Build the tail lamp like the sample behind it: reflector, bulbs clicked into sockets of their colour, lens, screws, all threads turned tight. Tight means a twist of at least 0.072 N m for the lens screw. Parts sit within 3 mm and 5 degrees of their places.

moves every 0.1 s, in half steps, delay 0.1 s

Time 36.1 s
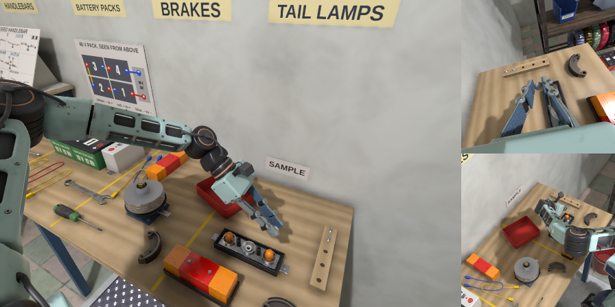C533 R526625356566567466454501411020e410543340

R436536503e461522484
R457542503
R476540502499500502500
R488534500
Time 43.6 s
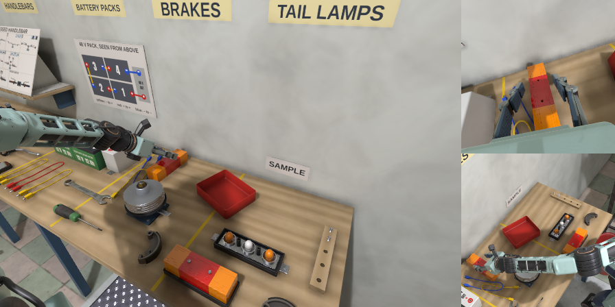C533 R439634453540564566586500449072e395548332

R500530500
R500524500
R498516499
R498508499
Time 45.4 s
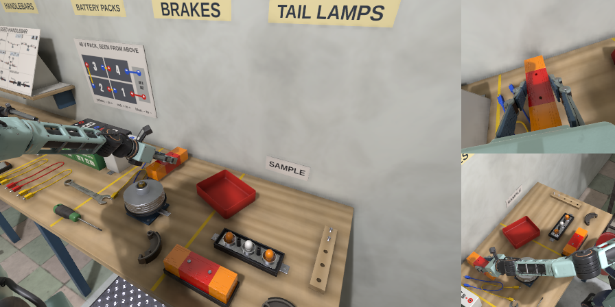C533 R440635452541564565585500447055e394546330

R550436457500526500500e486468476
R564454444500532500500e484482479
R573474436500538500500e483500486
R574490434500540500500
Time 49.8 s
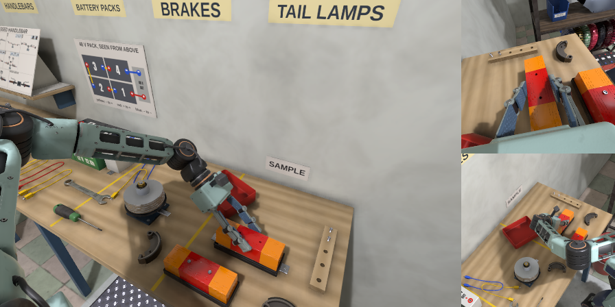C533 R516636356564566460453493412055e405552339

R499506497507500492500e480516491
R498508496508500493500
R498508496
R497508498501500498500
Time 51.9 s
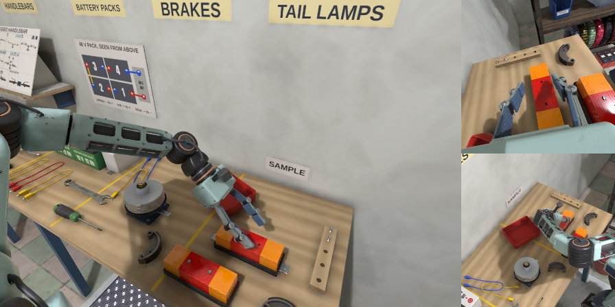C533 R521628356562571467454498411070e412539340

R577498510512492532500e625426516
R580500509513492533500e638430508
R583500508513492533500e643438499
R582500510516492532500e645450488
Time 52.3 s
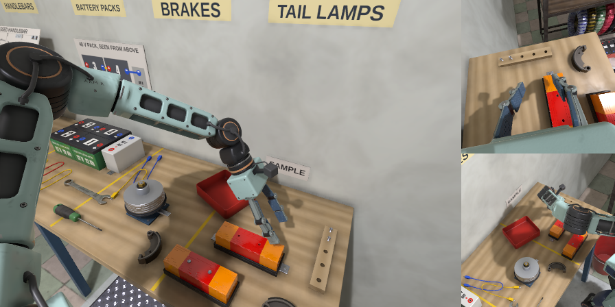C533 R539628358544586476460495409070e441525342

R580500509516492532500
R580498509514492531500
R578498508515492530500
R572498507516494528500
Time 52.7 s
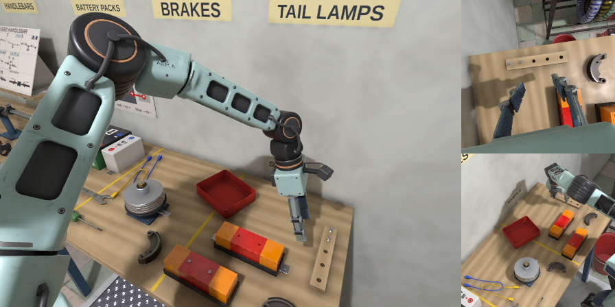C533 R556628360523596487466495406070e471520338

R566498505514494524500
R555504504511494520500
R544510504511496518500
R533516503509496512500
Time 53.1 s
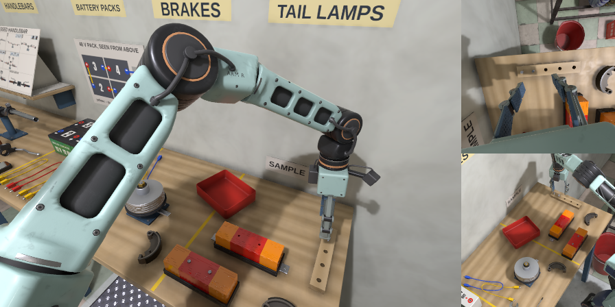C533 R569628361506600496471498404070e492525332

R526520503507498508500
R512518502
R506508501502500501500e505510503
R500502500
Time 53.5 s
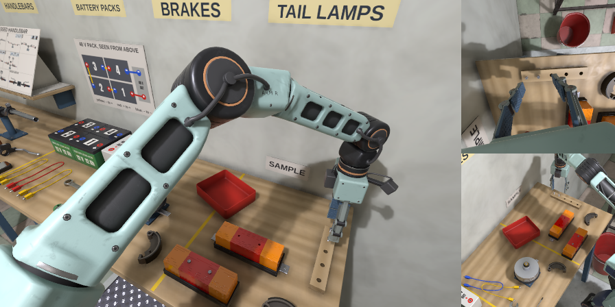C533 R574632361500600500472500404070e498530331

hold
hold
R500510500500500500460
R498522499500500500460
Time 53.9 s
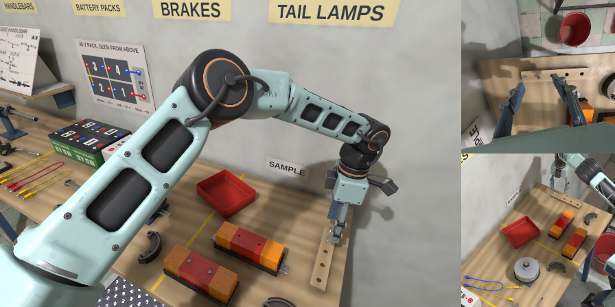C533 R574632361500600500472500404070e498530331

R499534497500500500460
R501536498501500498460
R501534498501500498467
R501524498
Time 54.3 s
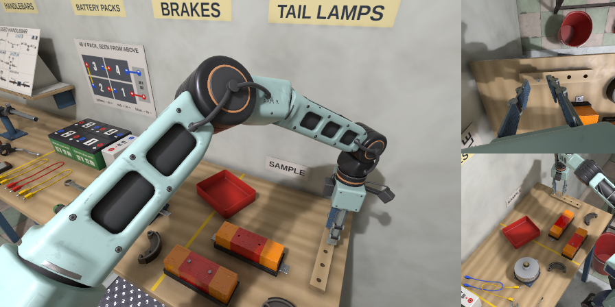C533 R574639361500600500472500404030e499533332

R499512497
R500504500
hold
hold
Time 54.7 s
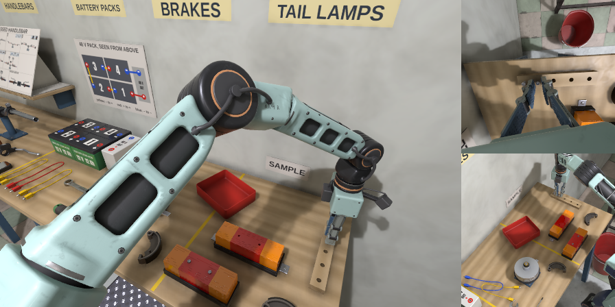C533 R574642361501600500472501404018e499533332

R500500500500500500482
hold
hold
hold
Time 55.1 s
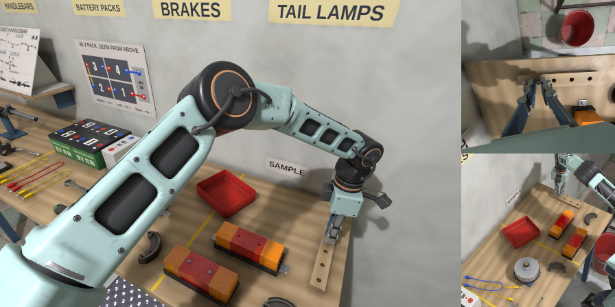C533 R574642361501600500472501404008e499533332

hold
hold
R498498499
R498480499
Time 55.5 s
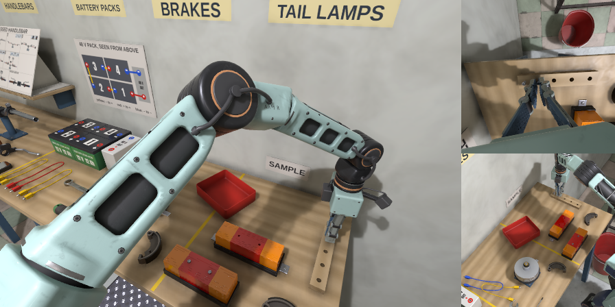C533 R574642361501600500472501404008e499533332

R494460499500498500500
R479440500500496500500e473462499
R462434499499492502500
R438434499499486502500
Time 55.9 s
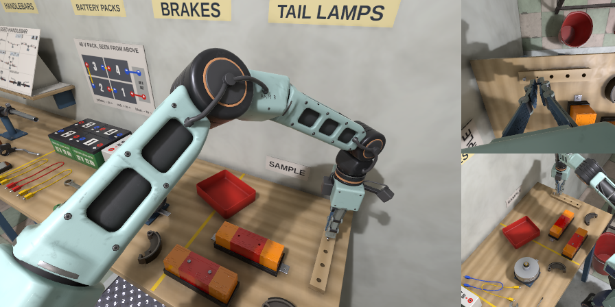C533 R571632361501600501474501403008e493525331

R421442497497482501500
R403464497497480501500
R391488498499478502500e424444489
R389500497499476502500
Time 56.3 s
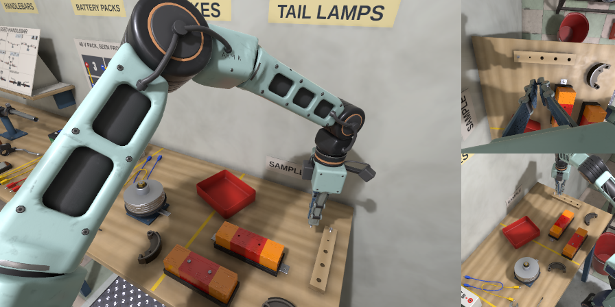C533 R552622360501600501487501401008e478510328

R389500497499476502500
R392500496499476502500
R396502496499476502500
R407502498497480501500e447470479
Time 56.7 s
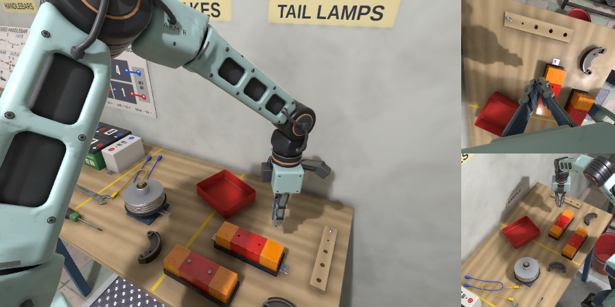C533 R529622359500600501506501400008e465500322

R420502498497484501500e455480486
R436508498499486502500e469486489
R455516498501490503500
R473522499502494501500
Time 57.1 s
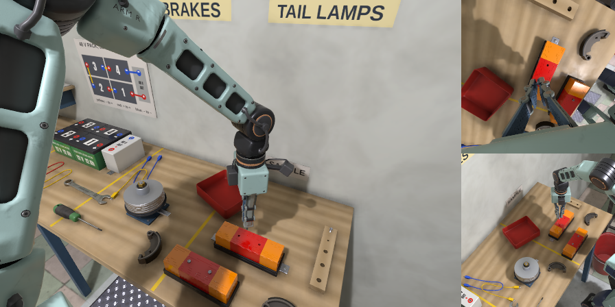C533 R513623359500600500518500402008e457497319

R484520500500496500500
R493512500
hold
hold
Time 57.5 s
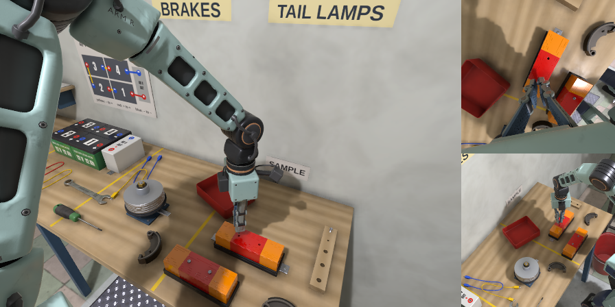C533 R510627359500600500520500402008e457497320

hold
R503504499
R503508499
R502508501e513500498
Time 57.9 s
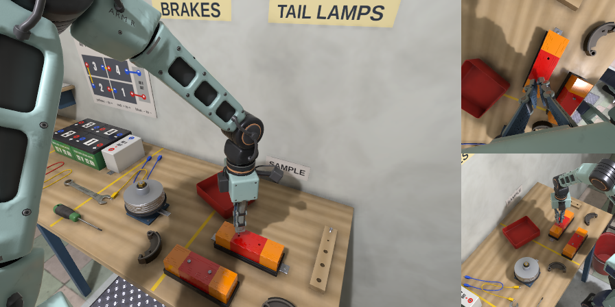C533 R510628358500600500520500402008e458498321

R500508500e515498495
R500508500
R500510500
R500506500
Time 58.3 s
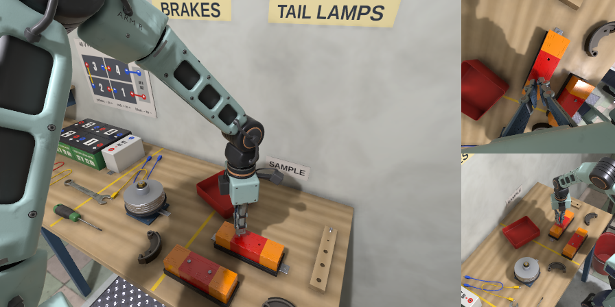C533 R510629359500600500520500402008e460498320

hold
hold
R500506500
R500514500
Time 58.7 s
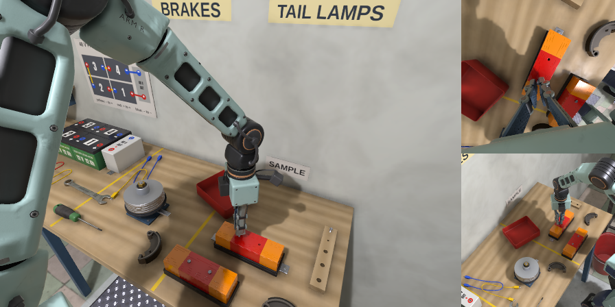C533 R510630359500600500520500402008e460498321

R500518500
R500516500e512504502
R500512500e515502497
R500506500e514500496
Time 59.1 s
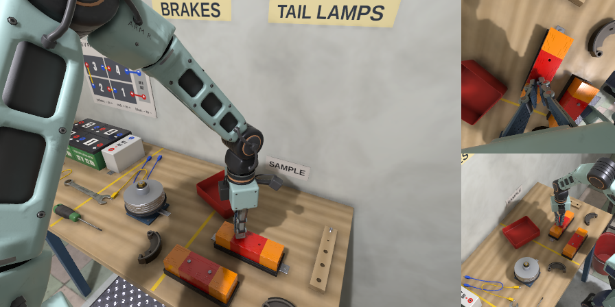C533 R510634358500600500520500402008e462499321

R502504501
hold
hold
R500504500500528500500
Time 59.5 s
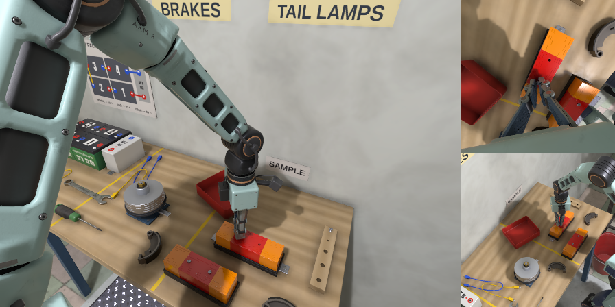C533 R510634358500600500520500402008e463499321

R500504500500558500500
R499504502500586500500e473512519
R499504502500606500500
R499504502499618502500e462522527
